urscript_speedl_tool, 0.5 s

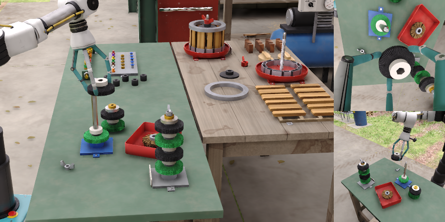R -249 678 1728, 20 98 -6, 93 -21 -31, 82, tips 0 -28 202, 50 29 200, -49 29 200. Base. Camera 947, 0 41 91, 100 0 0

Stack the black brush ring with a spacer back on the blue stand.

speedl(in_tool([0.085, -0.082, -0.020, 0.00, 0.03, -0.15]), a=5)
rq_move(156)
set_thumb([0.000, 0.000, 0.000])
set_index([0.000, 0.000, 0.000])
set_middle([0.000, 0.000, 0.000])
set_base([0.000, 0.000, 0.000])
